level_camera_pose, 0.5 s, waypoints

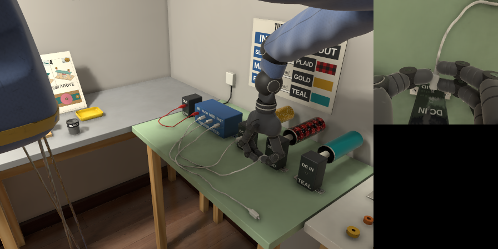R 225 536 801, 0 100 0, -65 0 76, 5, tips 0 -16 158, 15 10 159, -15 12 160. Base. Camera 586, -1 45 89, 100 2 0
R556634450500600500435500576005t500500500i500500500m500500500 B500500500

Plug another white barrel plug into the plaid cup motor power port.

R559634452500600500434500575000t500516490i500487492m500485492
